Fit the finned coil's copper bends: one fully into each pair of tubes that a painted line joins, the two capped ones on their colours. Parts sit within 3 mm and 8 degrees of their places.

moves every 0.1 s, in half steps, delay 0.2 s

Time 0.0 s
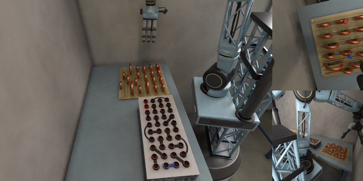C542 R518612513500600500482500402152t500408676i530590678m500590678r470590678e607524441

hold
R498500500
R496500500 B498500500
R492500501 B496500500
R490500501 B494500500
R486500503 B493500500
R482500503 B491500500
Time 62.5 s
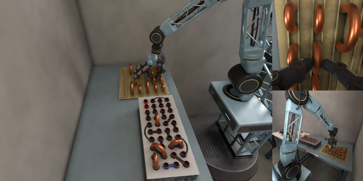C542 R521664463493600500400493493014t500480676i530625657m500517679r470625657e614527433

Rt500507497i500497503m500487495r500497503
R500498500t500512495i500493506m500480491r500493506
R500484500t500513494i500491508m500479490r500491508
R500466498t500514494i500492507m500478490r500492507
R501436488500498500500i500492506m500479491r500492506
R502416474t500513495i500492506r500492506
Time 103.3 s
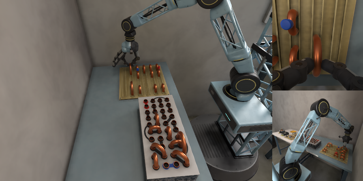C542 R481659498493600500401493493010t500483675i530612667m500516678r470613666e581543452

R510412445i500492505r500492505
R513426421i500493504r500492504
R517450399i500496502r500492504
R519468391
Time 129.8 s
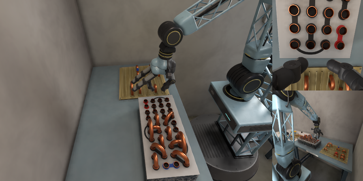C542 R521639408487599497401487492033t500471676i530625657m500527678r470624657e635524426

R505522609
R505540601
R504556590
R504568564
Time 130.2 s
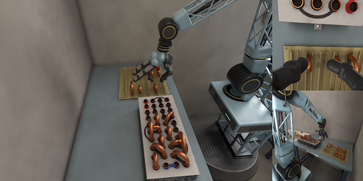C542 R522642428486599498401486492033t500471676i530625657m500527678r470624657e636524427

R501568538
R501554516
R500536504
R500516500
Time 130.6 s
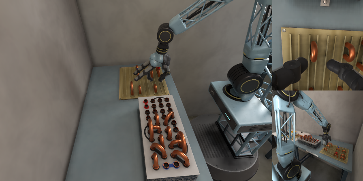C542 R522655442486599498401486492033t500471676i530625657m500527678r470624657e628524429

hold
hold
hold
R500514498t500503500m500497500
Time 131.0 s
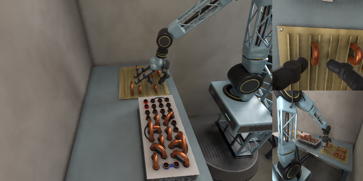C542 R522660443486599499401486492033t500471676i530625657m500527678r470624657e625525429

R500528498t500505500m500495500
R500532498
R500524498t500505500m500495500
Rt500505500m500495500
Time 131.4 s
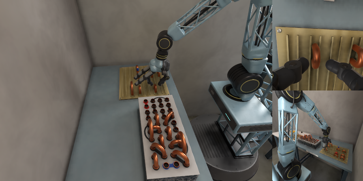C542 R522663443486599499401486492027t500473676i530625657m500524678r470624657e624525429

Rt500505500
Rt500505500m500495500
Rt500505500m500495500
Rt500505500m500495500
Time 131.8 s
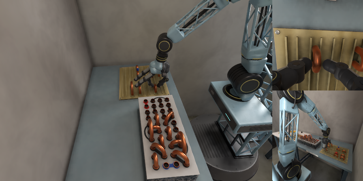C542 R522665442486599499401486492016t500479676i530625657m500518678r470624657e622525429

Rt500501500m500499500
Rt500504498i500498502m500493497r500498502
Rt500509496i500493506m500485493r500494505
Rt500513495m500480491r500493506
Rt500512495i500492506r500492506
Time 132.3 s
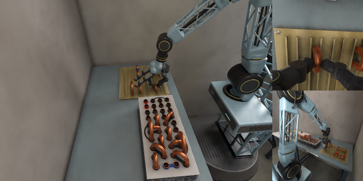C542 R522665442486599499401486492011t500481676i530624658m500516678r470624657e622525429

Rt500512495i500492506m500481492r500492506
R500488500t500512495i500492506r500492506
R500470500i500492505r500492505
R501442492i500492505r500492505
